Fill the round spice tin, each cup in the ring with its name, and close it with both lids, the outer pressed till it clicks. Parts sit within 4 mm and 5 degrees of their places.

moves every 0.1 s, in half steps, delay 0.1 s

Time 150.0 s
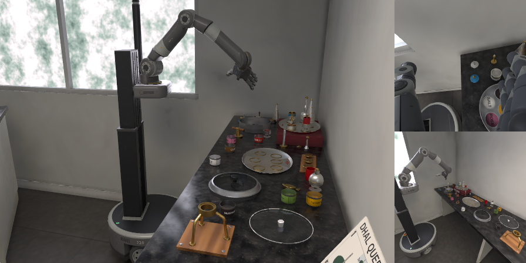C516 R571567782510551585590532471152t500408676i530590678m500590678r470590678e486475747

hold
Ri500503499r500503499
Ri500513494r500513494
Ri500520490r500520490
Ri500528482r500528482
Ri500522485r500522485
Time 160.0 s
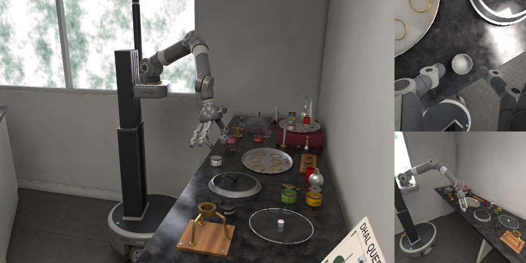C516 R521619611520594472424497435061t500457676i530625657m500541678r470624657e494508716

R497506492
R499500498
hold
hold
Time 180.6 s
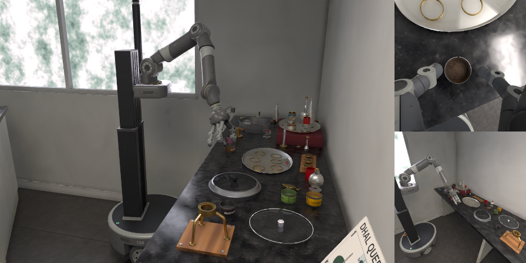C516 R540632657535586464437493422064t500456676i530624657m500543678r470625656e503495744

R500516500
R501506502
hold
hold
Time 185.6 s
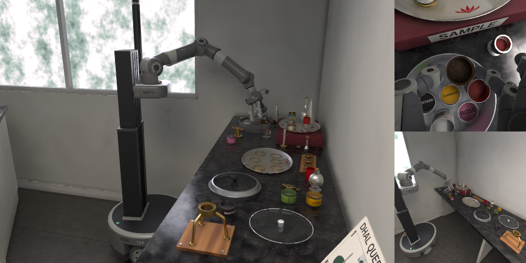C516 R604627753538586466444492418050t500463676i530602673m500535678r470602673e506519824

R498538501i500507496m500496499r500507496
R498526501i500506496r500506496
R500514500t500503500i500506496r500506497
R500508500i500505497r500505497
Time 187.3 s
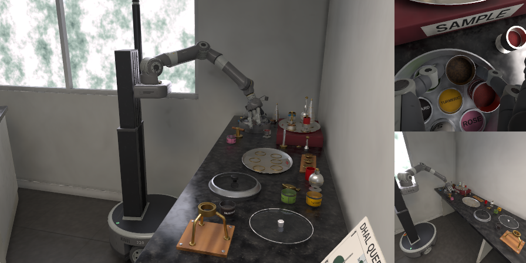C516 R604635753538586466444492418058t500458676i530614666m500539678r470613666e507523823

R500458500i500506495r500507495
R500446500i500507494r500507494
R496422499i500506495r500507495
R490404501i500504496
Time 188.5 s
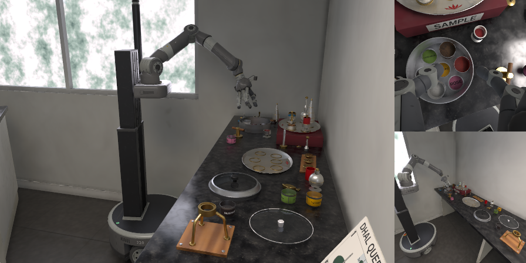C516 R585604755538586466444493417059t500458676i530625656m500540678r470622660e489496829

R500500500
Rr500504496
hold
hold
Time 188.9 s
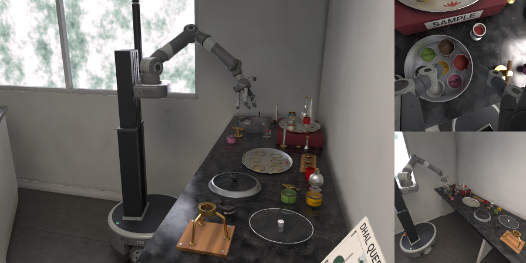C516 R584604756538586466444492418059t500458676i530625657m500540678r470622660e489495830

B500500498
B500500493
B500500486
B500500478
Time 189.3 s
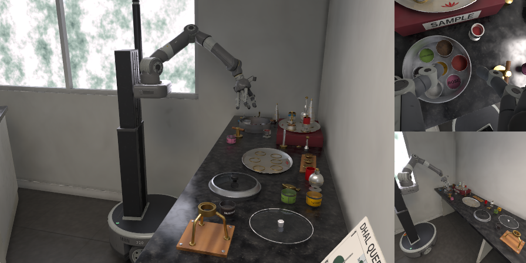C516 R584604753537586466443492418059t500458676i530625657m500540678r470622660e489496829

B500500471
R499500498 B500500464
R499500498 B500500457
B500500451
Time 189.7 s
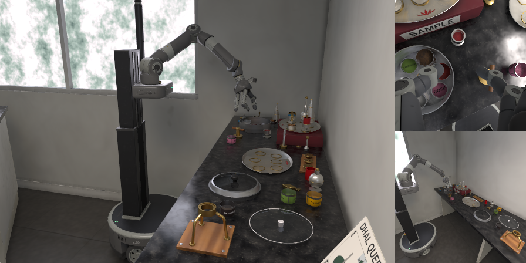C516 R580604733533586461434492426059t500458676i530625657m500540678r470622660e495496819

R501500496 B500500445
B500500440
B500500435
B500500431
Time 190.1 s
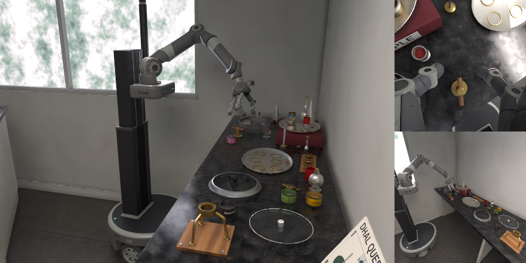C516 R569604703526586456421492439059t500458676i530625657m500540678r470622660e501496803

B500500427
B500500425
B500500422
B500500420
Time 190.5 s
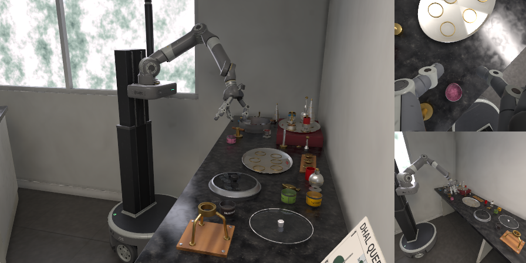C516 R551604672516586452411492456059t500458676i530625657m500540678r470622660e505495787

R497498499 B500500418
B500500418
B500500418
B500500419
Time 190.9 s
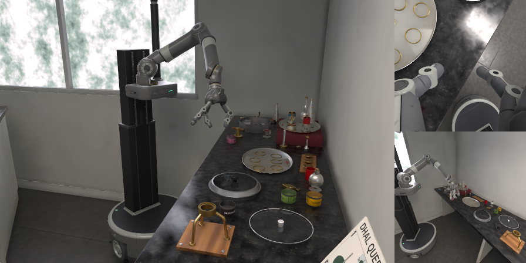C516 R520604640504586449402492480059t500458676i530625657m500540678r470622660e504495763

B500500421
R500500500 B500500423
B500500426
B500500430
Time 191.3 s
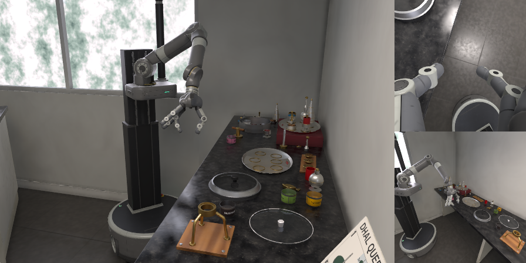C516 R484604618491586450400492504059t500458676i530625657m500540678r470622660e498495741

B500500434
R501500502 B500500439
B500500444
B500500449
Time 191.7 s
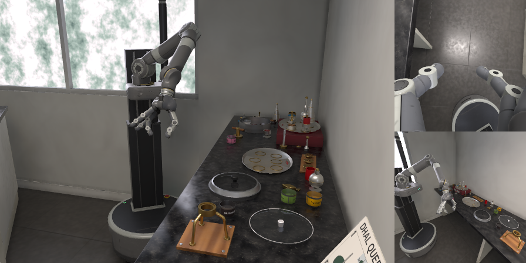C516 R448604606481586453404493526059t500458676i530625657m500540678r470622660e487495720

B500500455
B500500462
R503500501 B500500469
B500500476
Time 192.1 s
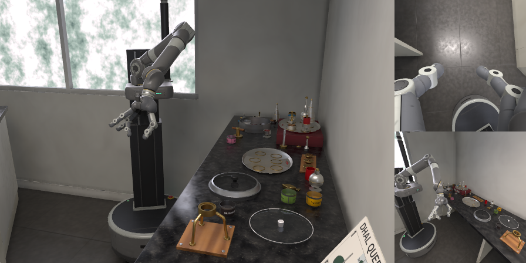C516 R429604603476586456407493536059t500458676i530625657m500540678r470622660e481495713

B500500483
R502498499 B500500490
B501500497
B506500500
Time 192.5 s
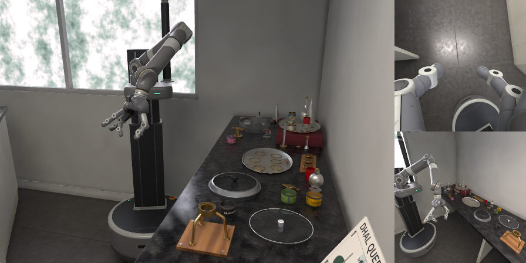C516 R421604602474586457409493541059t500458676i530625657m500540678r470622660e477495709

B515500501
B524500501
B531500500
B538500500
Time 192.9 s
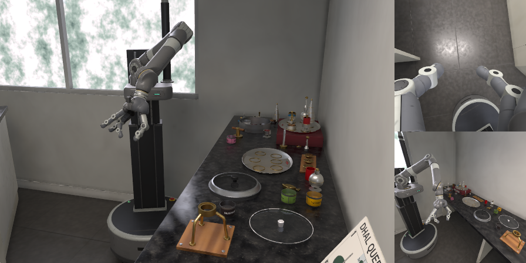C516 R422604595474586456409493541059t500458676i530625657m500540678r470622660e478495704

B545500500
B552500500
B557500500
B562500500
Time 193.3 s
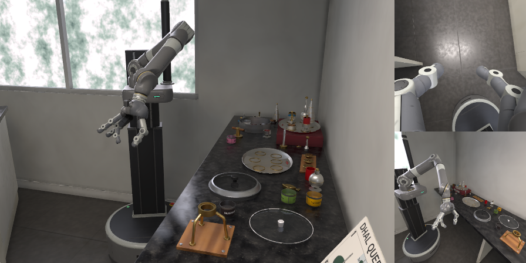C516 R424604574474586456409493541059t500458676i530625657m500540678r470622660e480495684

B565500500
B567500500
B568500500
B568500500
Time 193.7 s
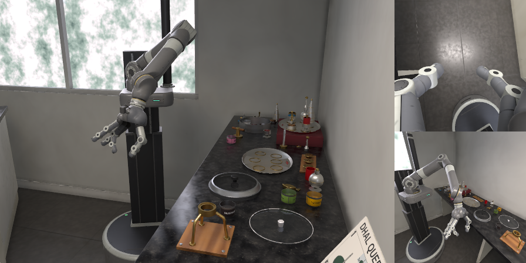C516 R428604541474586457409492541059t500458676i530625657m500540678r470622660e484495648

B568500500
B566500500
B563500500
B559500500
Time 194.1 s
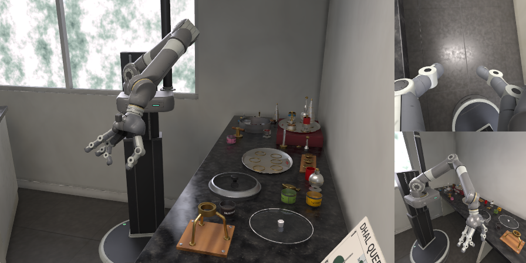C516 R431604511474586457409492541059t500458676i530625657m500540678r470622660e487496619

B554500500
B548500500
B542500500
B534500500
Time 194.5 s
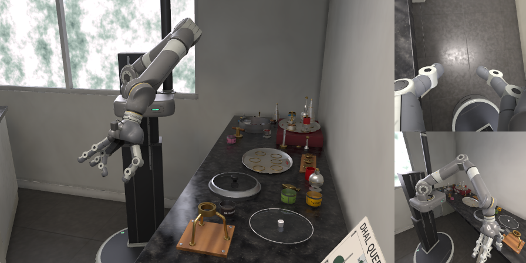C516 R433604491474586457409492541059t500458676i530625657m500540678r470622660e488496601

B526500500
B519500500
B510500500
B503500502
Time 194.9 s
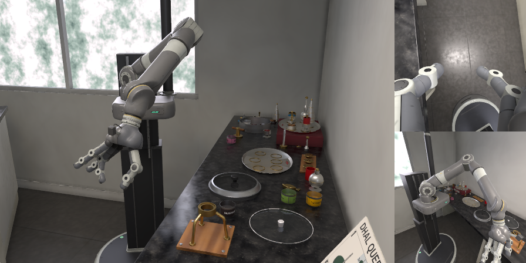C516 R434604480474586457409492541059t500458676i530625657m500540678r470622660e490496588

B500500507
B501500516
B501500525
R504502499 B502500533
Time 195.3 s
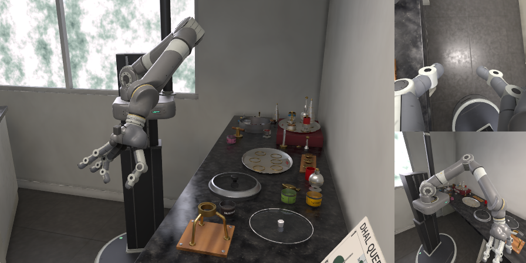C516 R439604481475586456408493538059t500458676i530625657m500540678r470622660e491495589

B503500540
B503500548
R500500500 B503500555
B503500560
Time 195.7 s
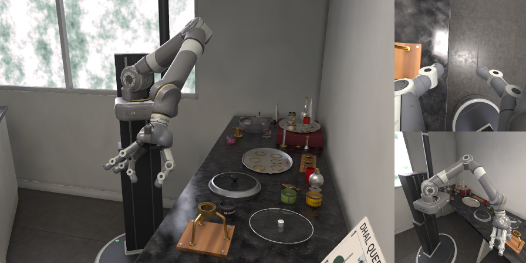C516 R467604484482586453403493523059t500458676i530625657m500540678r470622660e501496600

R501498502 B504501565
R503500501500498500500 B505501570
B505501574
B504501577
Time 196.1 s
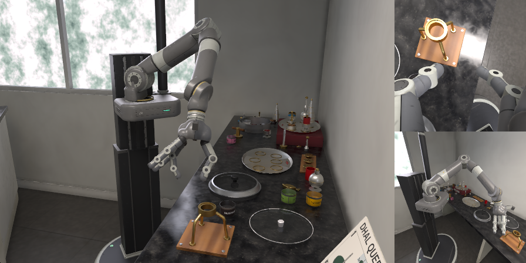C516 R498604494492586450400493504059t500458676i530625657m500540678r470622660e509495612

B504501579
B505501580
B505501579
B505501578
